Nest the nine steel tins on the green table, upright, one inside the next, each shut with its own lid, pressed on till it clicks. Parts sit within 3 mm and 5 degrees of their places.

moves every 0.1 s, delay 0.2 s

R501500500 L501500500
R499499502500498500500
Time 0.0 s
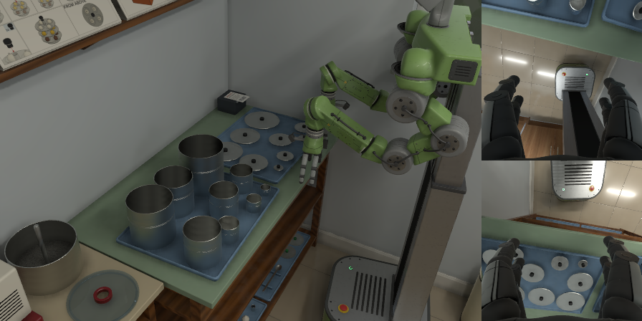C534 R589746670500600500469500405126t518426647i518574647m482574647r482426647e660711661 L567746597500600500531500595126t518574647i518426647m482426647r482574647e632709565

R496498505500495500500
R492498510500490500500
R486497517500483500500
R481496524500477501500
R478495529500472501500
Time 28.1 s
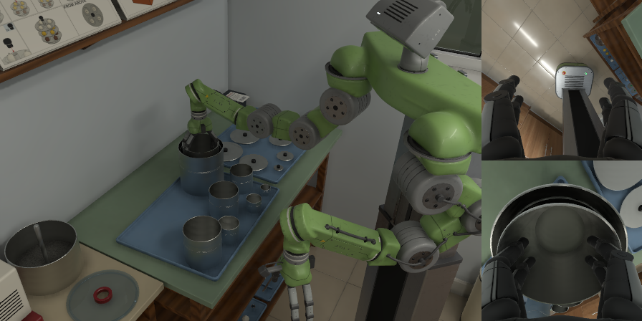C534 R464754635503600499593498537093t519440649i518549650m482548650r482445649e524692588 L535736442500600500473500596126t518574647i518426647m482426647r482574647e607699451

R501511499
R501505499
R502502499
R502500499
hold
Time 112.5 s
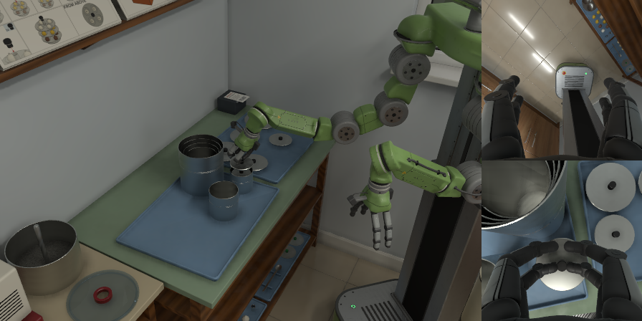C534 R499759631468591525560500580007t519488631i518511630m482514632r482486632e596711614 L599736508500600500473500596126t518574647i518426647m482426647r482574647e671700518

hold
Rm500486491r500514491
R501500500r500515491
R501503500500499500500
R502506500m500485491
R502508500m500485490r500516490
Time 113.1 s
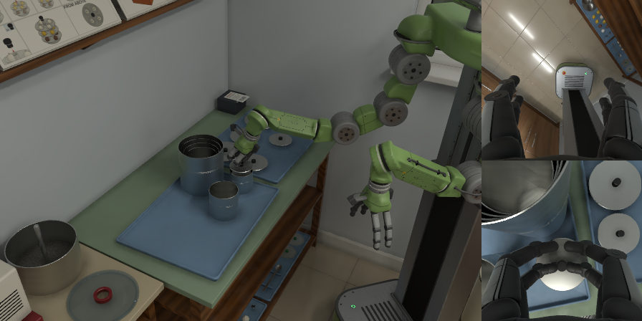C534 R499760631467591524559500581007t519488631i518511630m482514631r482486632e597711614 L599736508500600500473500596126t518574647i518426647m482426647r482574647e671700518

R501507500
R501505499m500484490r500517490
R501505499r500517489
R501505500r500518489
R501505500m500483489
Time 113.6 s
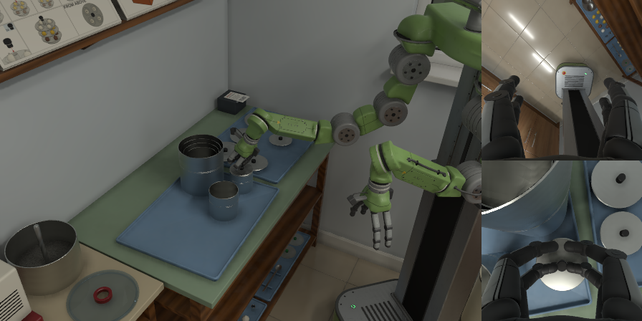C534 R499764631467591524559500581007t519488631i518511630m482514631r482486632e597712614 L599736508500600500473500596126t518574647i518426647m482426647r482574647e671700518

R501508500r500518488
R501510500m500482489r500519488
R501513500
R501514501m500481490
R502513501m500479491
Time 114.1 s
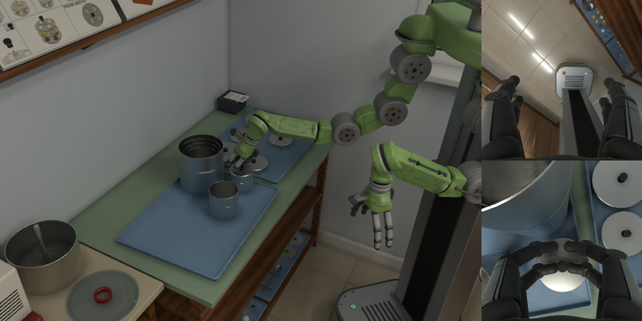C534 R499765631467591524559500581007t519488631i518511630m482515630r482487630e596712614 L600736508500600500473500596126t518574647i518426647m482426647r482574647e671700518

Rm500479491r500519490
Rm500478491
Rm500477491r500520490
hold
Rm500476491
Rm500476490r500521490
R502510500m500475490
R502507500r500522490
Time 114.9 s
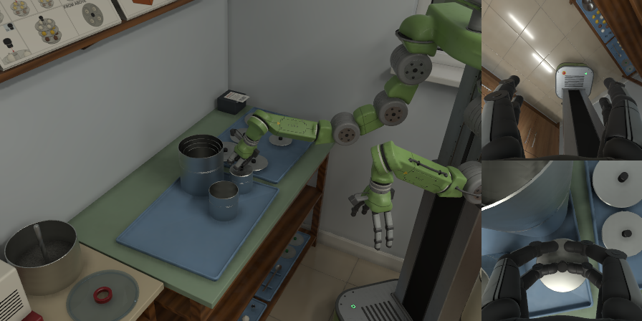C534 R499765631467591524559500581007t519488631i518511630m482515630r482486630e596712614 L600736508500600500473500596126t518574647i518426647m482426647r482574647e671700518

R501504500m500475489
R501501500r500523488
R501501500m500475487r500523487
R501500500m500476486r500523486
R501498500m500476485r500524485
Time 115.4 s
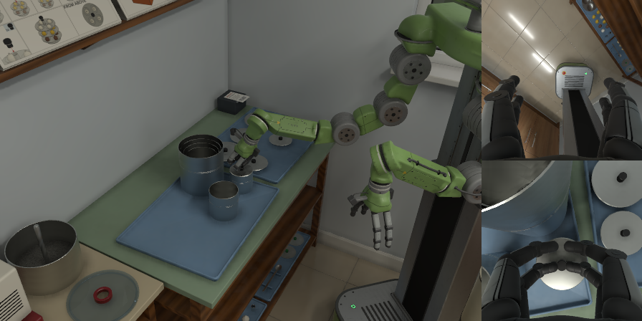C534 R499764631468592524559500581007t519488631i518511630m482513633r482486633e597712614 L599736508500600500473500596126t518574647i518426647m482426647r482574647e671700518

R500494499m500476484r500524484
R500487499m500476483r500524483
R500478498m500476482r500524482
R500469495500499501500m500476481r500524481
R499463491
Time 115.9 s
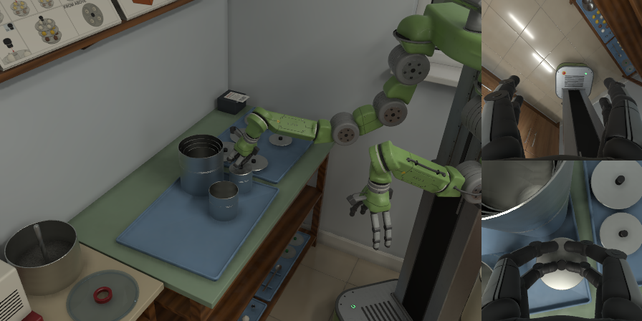C534 R499760631467591524559500581007t519488631i518511630m482513634r482486634e597711614 L599736508500600500473500596126t518574647i518426647m482426647r482574647e671700518

R497464488500498500500m500476480r500525480
R495471487500497499500r500525479
R496480490m500477479
R498487493500499500500m500476478r500525478
Rm500476478
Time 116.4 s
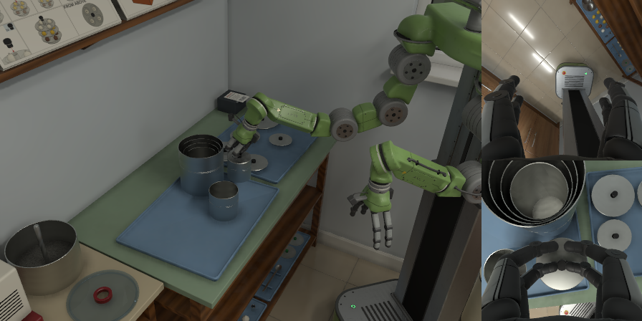C534 R497744625466591523556500583007t519488631i518511630m482514633r482486633e593706612 L599736508500600500473500596126t518574647i518426647m482426647r482574647e671700518

hold
R502498500r500524479
Rm500474479
hold
Rm500474478r500525479
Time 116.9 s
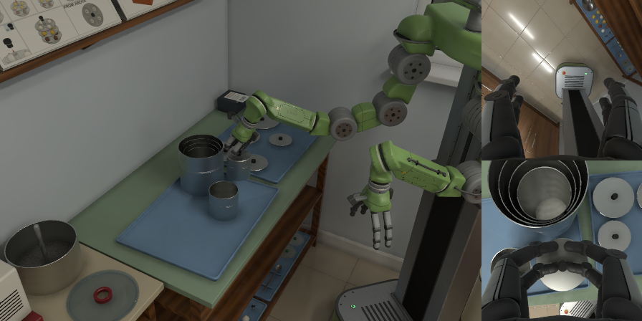C534 R497743625466591523556500583007t519488631i518511630m482515632r482487631e593705612 L599736508500600500473500596126t518574647i518426647m482426647r482574647e671700518

R501497499
R500493496500499500500m500473478
R499488492
R497485488500498500500
R496485486500497500500
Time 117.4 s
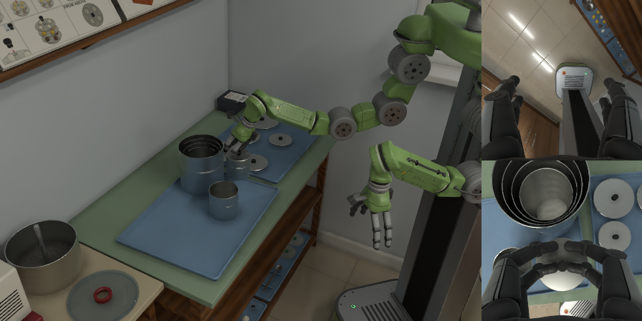C534 R496741623466591523555500584007t519488631i518511630m482514632r482487631e592704611 L599736508500600500473500596126t518574647i518426647m482426647r482574647e671700518

R495485484500497500500m500472477r500526478
R494485483501497500500
R494487481501497499500
R493488478500496499500
R491488474500495500500r500527478
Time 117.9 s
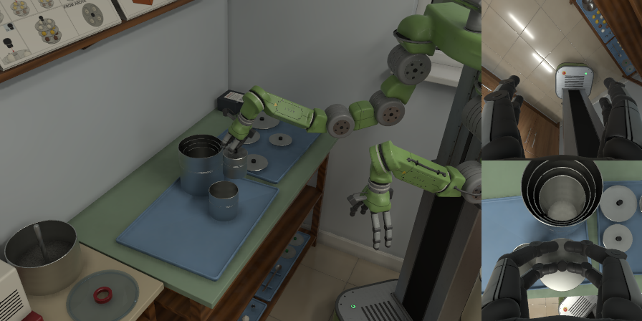C534 R492734614465591522550499587007t519488631i518511630m482514632r482487631e588700607 L599736508500600500473500596126t518574647i518426647m482426647r482574647e671700518

R489488470501495500500
R488490468501494500500
R488493467500494500500
R490500472499495500500
R493507480500496500500
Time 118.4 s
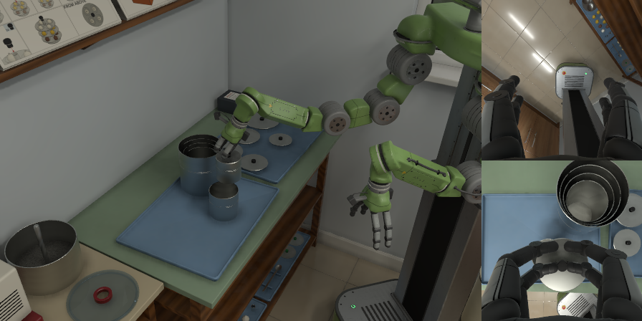C534 R485730598464591519541497591007t519488631i518511630m482514632r482487631e581693600 L599736508500600500473500596126t518574647i518426647m482426647r482574647e671700518

R497515487
R499519493499499501500
R501521497
R502522500500499500500
R502527500
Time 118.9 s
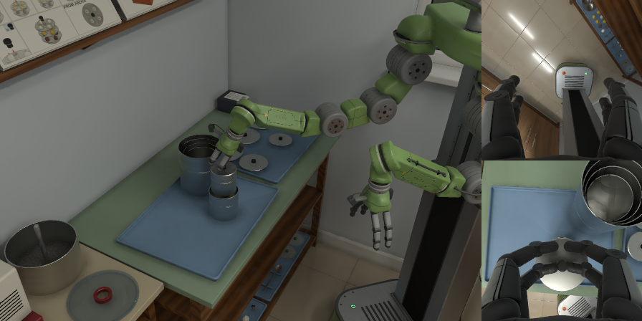C534 R482739591463591518538497593007t519488631i518511630m482514632r482487631e580695598 L599736508500600500473500596126t518574647i518426647m482426647r482574647e671700518

R501532500
R501535500
R501533500
R502526500
R501517500
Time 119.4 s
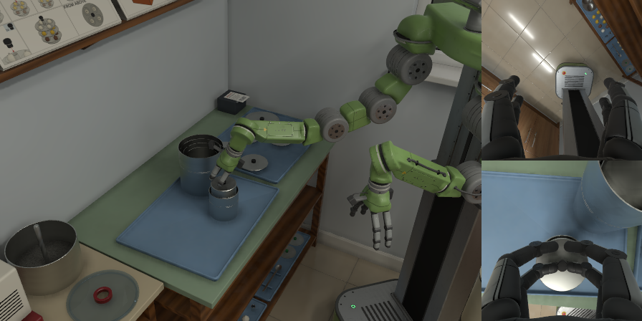C534 R482757591463591518537497593007t519488631i518511630m482514632r482487631e581700598 L599736508500600500473500596126t518574647i518426647m482426647r482574647e671700518

R502509500
R502504500
hold
hold
hold
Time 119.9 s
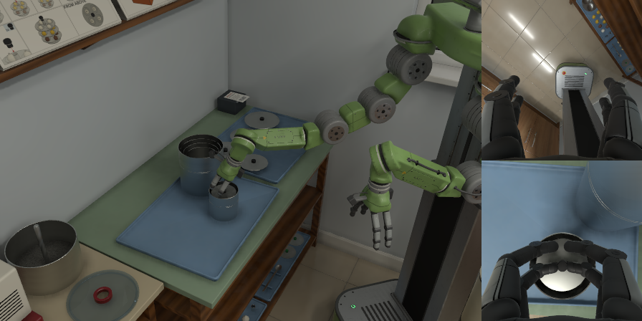C534 R482763591463591518537497593007t519488631i518511630m482514632r482487631e581701598 L599736508500600500473500596126t518574647i518426647m482426647r482574647e671700518

hold
hold
R502500500
R502502500
R502502500
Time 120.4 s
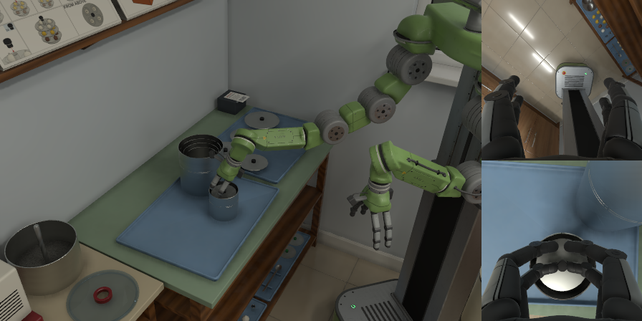C534 R482763591463591518537497593007t519488631i518511630m482514632r482487631e581701598 L599736508500600500473500596126t518574647i518426647m482426647r482574647e671700518

R501501500
hold
hold
hold
Rt500505500i500495500m500490494r500510495
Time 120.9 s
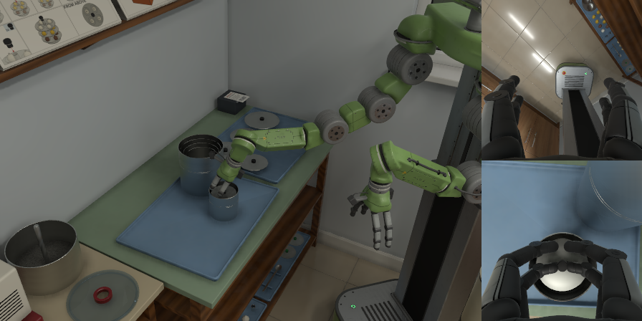C534 R482764591463591518537497593007t519488631i518511630m482515631r482487631e581701598 L599736508500600500473500596126t518574647i518426647m482426647r482574647e671700518

R502501500499501500500m500496498r500504498
Rt500504500i500495500m500497499r500502499
Rt500504500i500496500m500498499r500501499
Rt500500498i500498498m500495497r500504498
Rt500500498i500498498
Rm500495498
R502500500t500497500i500503500m500498499r500501499
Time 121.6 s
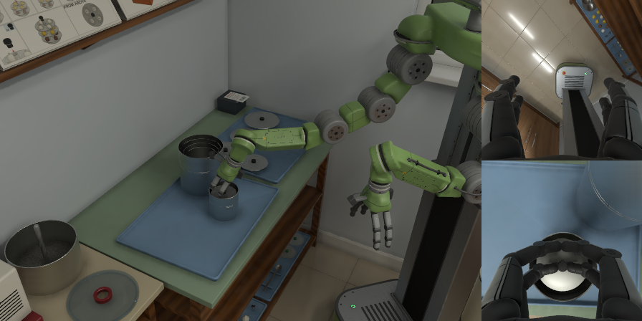C534 R482764591463591517538498593000t519493630i518506630m482515631r482487631e581701598 L599736508500600500473500596126t518574647i518426647m482426647r482574647e671700518

R502499500500501500500t500490502i500510501m500503499r500496500
Rt500487501i500514501m500506499r500492500
R501499500i500512501m500507500
Rt500495500
Rt500498499
hold
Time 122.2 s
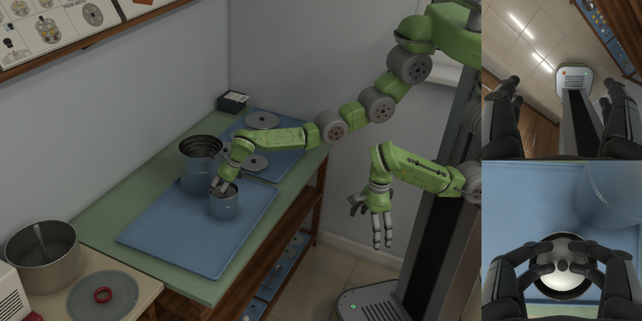C534 R483764591463591517538498592024t519480631i518519631m482520630r482480631e581701598 L599736508500600500473500596126t518574647i518426647m482426647r482574647e671700518

hold
R501499501
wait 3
R502493501i500501500r500499500
R502485502
R503478508500502501500
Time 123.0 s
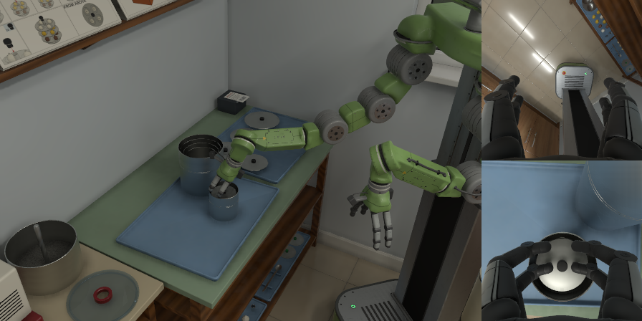C534 R483763591463591517539498592027t519478630i518521631m482522631r482479631e581701598 L599736508500600500473500596126t518574647i518426647m482426647r482574647e671700518

R506473515500504501500
R510476526500505500500
R513483537500508499500
R517487549500510500500
R520488558500512500500
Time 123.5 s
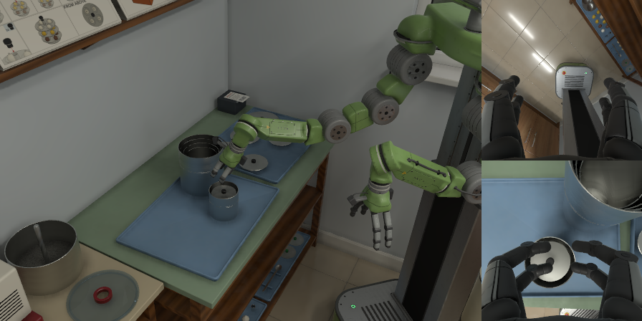C534 R486752602464591520546499589028t519478630i518522631m482522631r482478631e585702603 L599736508500600500473500596126t518574647i518426647m482426647r482574647e671700518

R523490561500513499500
R523490562501513499500
R524494562501513500500
R525499561500513500500
R527505560500513499500
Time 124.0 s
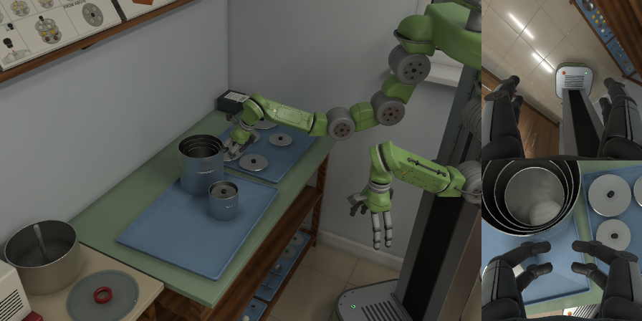C534 R498746635469591527565500576028t519478630i518522631m482522631r482478631e593707615 L599736508500600500473500596126t518574647i518426647m482426647r482574647e671700518

R527510559501512500500
R528515558501512500500
R528518556500512500500
R529519555500511500500
R530519554501511500500
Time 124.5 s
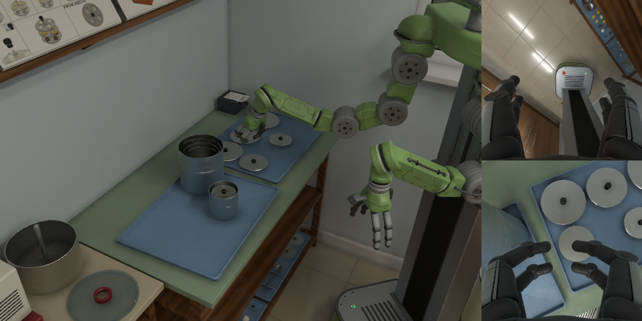C534 R512753667476591533580500559028t519478630i518522631m482522631r482478631e600711625 L599736508500600500473500596126t518574647i518426647m482426647r482574647e671700518

R532519554501512500500
R532518553500512500500
R533518552500512500500
R534518551501512500500
R535518551501512500500
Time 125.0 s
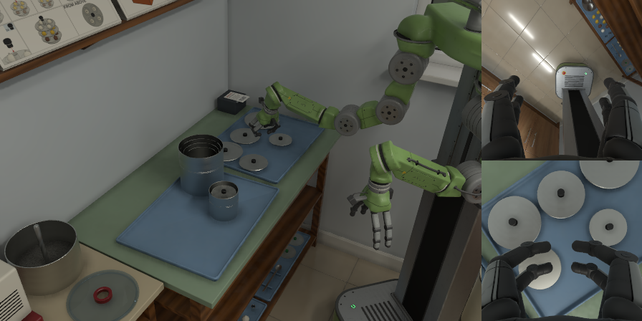C534 R529764697483592537591500540028t519478630i518522631m482522631r482478631e606714634 L599736508500600500473500596126t518574647i518426647m482426647r482574647e671700518

R534518549501511500500
R530518542501510500500
R525520532500508500500
R517523522501506500500
R511525513501504500500
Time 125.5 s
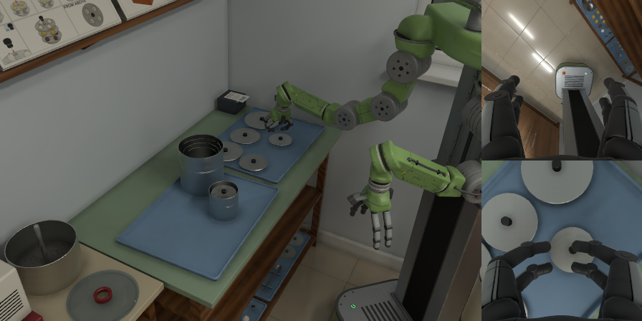C534 R546775722491592539598500522028t519478630i518522631m482522631r482478631e608714644 L599736509500600500473500596126t518574647i518426647m482426647r482574647e671700518

R506520505
R502513500
R500507499
R500503499
hold
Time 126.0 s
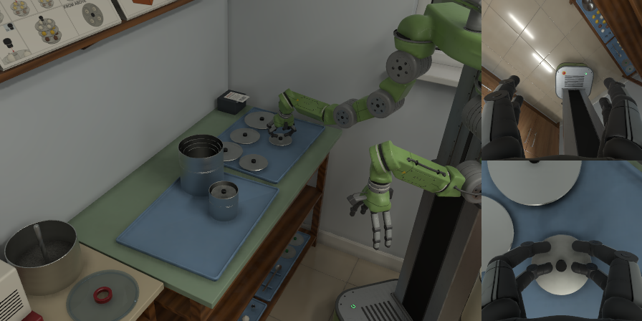C534 R549785726493592540598500518028t519478630i518522631m482522631r482478631e607714647 L599736508500600500473500596126t518574647i518426647m482426647r482574647e671700518

hold
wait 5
R501499498t500506501i500494500m500494500r500506500
R501500498500501501500t500510501m500490500r500511500
Rt500504500i500494499m500495500r500505500
R502499499500499500500t500502500i500494500m500495500r500506500
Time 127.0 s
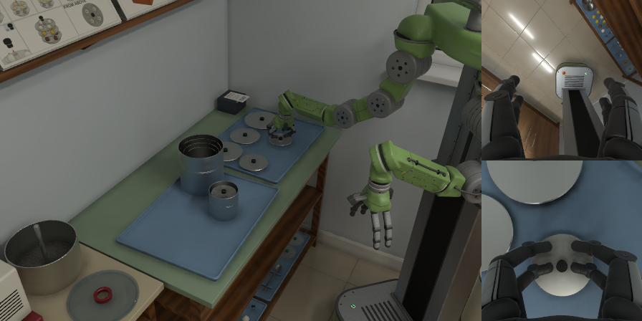C534 R549786725492591540598500518019t519484631i518518631m482517631r482483631e608714646 L599736508500600500473500596126t518574647i518426647m482426647r482574647e671700518

Rt500501500i500495500m500499500r500501500
R501499500t500502500
Rt500499499i500499499m500498499r500502498
Rt500500498i500496497m500495497r500506497
R501498499t500501498i500495497m500493497r500507497
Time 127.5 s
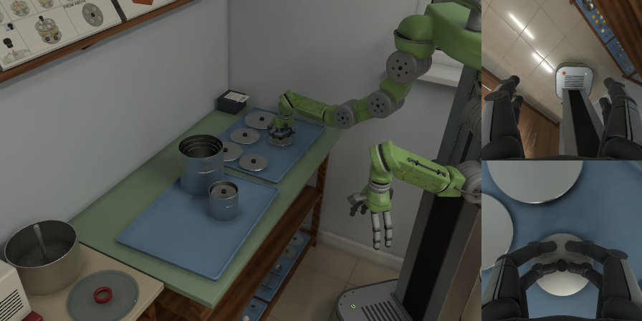C534 R549786725492591540598500519011t519486630i518512630m482515631r482485631e608714646 L599736508500600500473500596126t518574647i518426647m482426647r482574647e671700518

R501494499t500502498m500492496r500508496
R501484499t500502499i500497498r500509496
R501473499t500502499i500497498m500491495r500510495
R500466497t500502500m500490495
R499463496t500502499i500497499m500489494r500511494
R499470497t500502499i500497499m500488494r500512493
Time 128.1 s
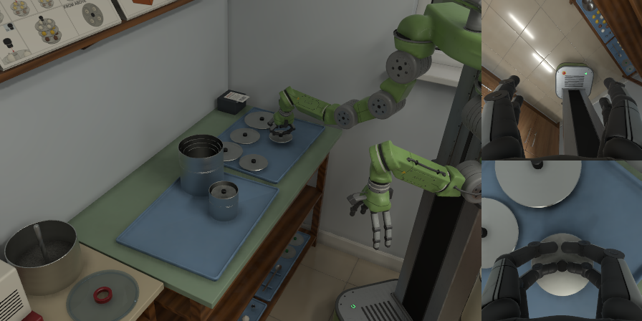C534 R549778725492591540598500519002t519488628i518506627m482515631r482486631e609714645 L599736509500600500473500596126t518574647i518426647m482426647r482574647e671700518

R499481497t500501500i500499500m500489494r500511494
R500491499t500500501m500490495r500510495
Rt500499501i500502501m500491495r500509495
Rt500499502i500507504m500496499r500503499
R501498499t500499502r500504499
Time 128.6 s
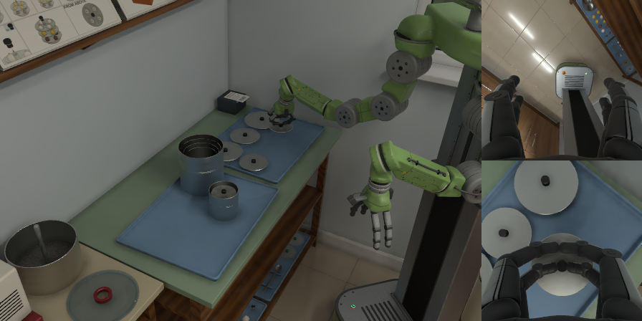C534 R548767724492591540598500519000t519490628i518504627m482515631r482486631e608712645 L599736508500600500473500596126t518574647i518426647m482426647r482574647e671700518

Rm500495499
Rr500505498
Rm500494499r500506498
Rm500494497 B500497500
Rm500493497r500507497 B501489500
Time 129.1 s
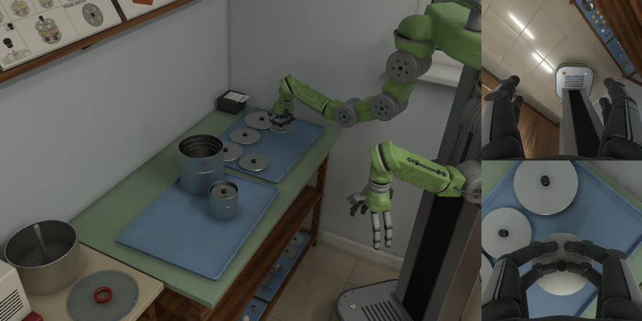C534 R548767724492591540598500519007t519488630i518511630m482514632r482486632e608712645 L599736508500600500473500596126t518574647i518426647m482426647r482574647e671700518

Rm500493496 B502477500
Rr500508496 B502466501
Rm500492495 B502457501
Rr500509495 B503452500
Rm500491494 B503450500
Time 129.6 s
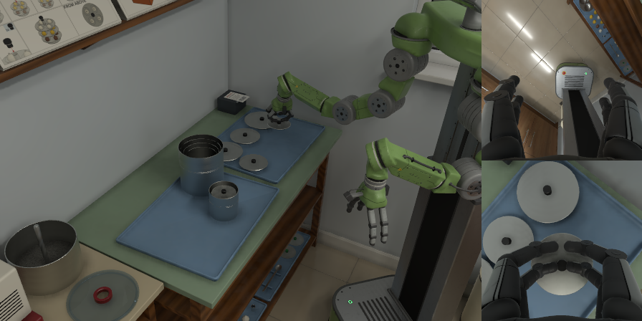C534 R544766733492591540598500519007t519488630i518511630m482514633r482486632e604712658 L596736518500600501473499596126t518574647i518426647m482426647r482574647e666700531

Rr500510494 B503450501
Rm500490494 B503455501
B503462501
Rr500511493 B502471500
Rm500489493 B501483500
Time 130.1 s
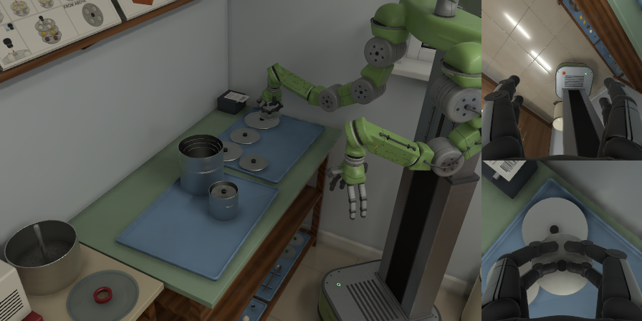C534 R535768759492592539598500519007t519488630i518511630m482514632r482486632e595712681 L587735544500600500473500596126t518574647i518426647m482426647r482574647e658700555

Rm500488493r500512493
Rr500512492
Rm500487492r500513492
hold
hold
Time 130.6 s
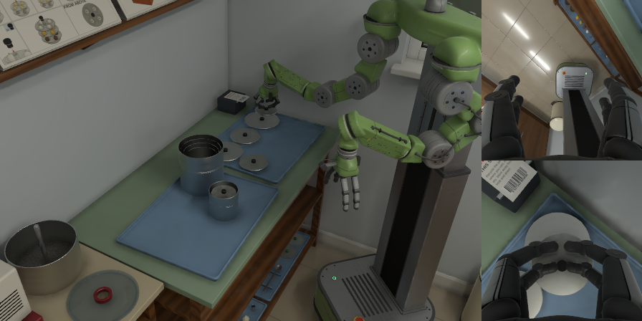C534 R533767764492591540598500519007t519488630i518511630m482514632r482486632e594712685 L585736549500600500473500596126t518574647i518426647m482426647r482574647e657700559

Rm500486491r500514491
Rm500485491
Rr500515490
Rm500484490
Rr500516490
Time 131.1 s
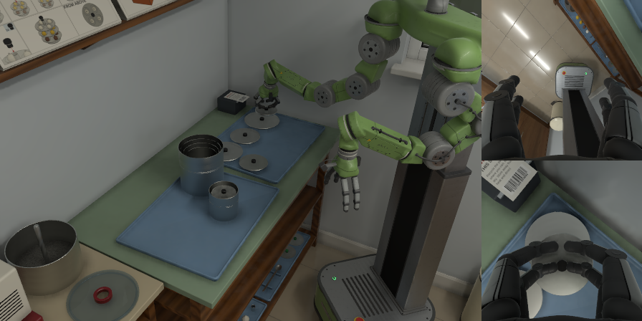C534 R533767765492592540598500519007t519488630i518511630m482514632r482486632e594712686 L585736550500600500473500596126t518574647i518426647m482426647r482574647e657700559

hold
Rm500483489r500517489
hold
R501498500m500482488
R501496499r500518488
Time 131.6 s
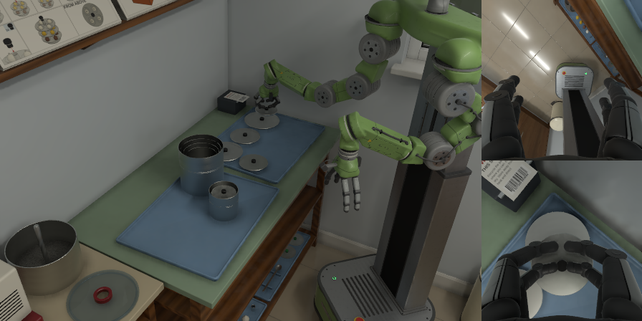C534 R533767764492591540598500519007t519488630i518511630m482514632r482486632e594712686 L585736549500600500473500596126t518574647i518426647m482426647r482574647e657700559

R501489498
R500479497500499500500m500481487
R494473492500497500500r500519487
R487474484500495500500
R479478474500492500500m500480486r500520487
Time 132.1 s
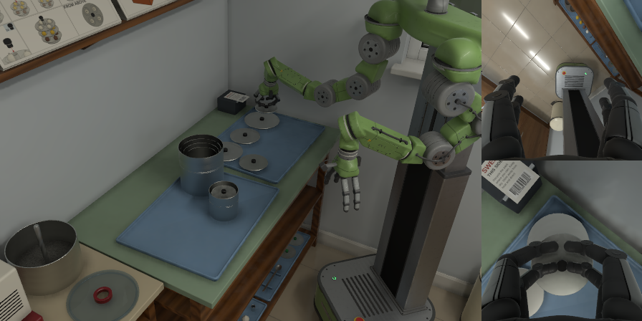C534 R532761764491591540598500520007t519488630i518511630m482514632r482486632e593711685 L585736549500600500473500596126t518574647i518426647m482426647r482574647e657700559

R470482464500489500500
R465485455500488500500m500479485r500520486
R464486449500487500500r500521486
R464486446500486500500m500478485
R466486444499487500500r500522485
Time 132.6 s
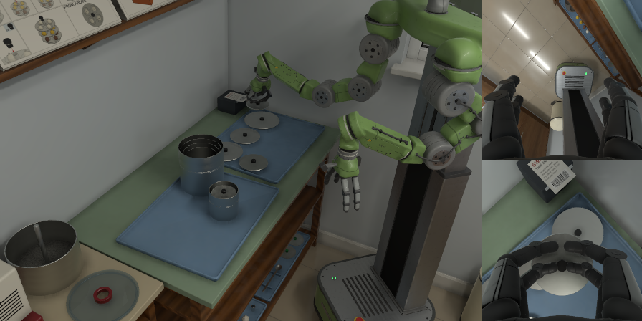C534 R517751745484591538593500538007t519488630i518511630m482514632r482486632e589709678 L585736549500600500473500596126t518574647i518426647m482426647r482574647e657700559

R469486442499487500500m500478484
R471486442499488500500m500477484r500522484
R473486441500488500500r500523484
R475486439500488501500m500477483
R478486437499488501500m500476482r500523483
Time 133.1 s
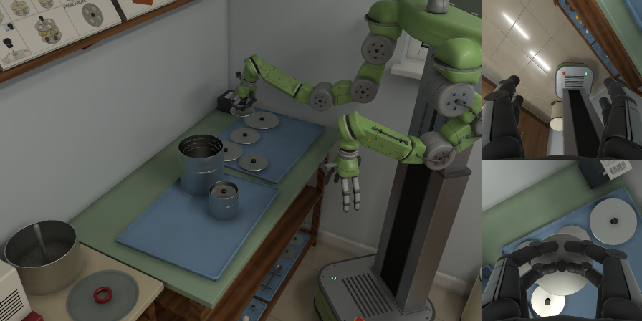C534 R498744714476591533581499559007t519488630i518511630m482514632r482486632e583707667 L585736549500600500473500596126t518574647i518426647m482426647r482574647e657700559

R481486437499488500500r500524483
R484487436499488500500
R486488436500489500500m500475481r500524482
R489490435500488500500r500525482
R491493434499488500500
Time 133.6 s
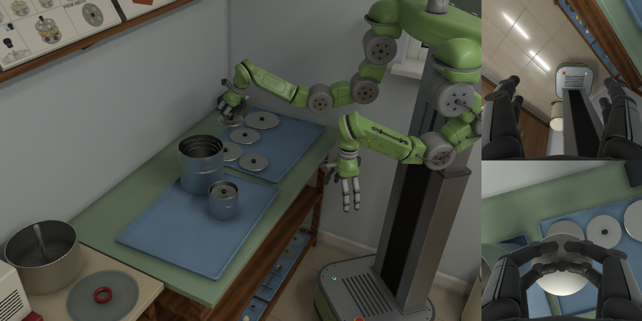C534 R487737679469591527565500576007t519488630i518511630m482514632r482486632e579704655 L585736549500600500473500596126t518574647i518426647m482426647r482574647e657700559

R494496434499488500500m500474480r500525481
R497498433499488500500r500526481
R500499433499487500500
R502499433499486501500m500473479r500526480
R505500434499486501500r500527479
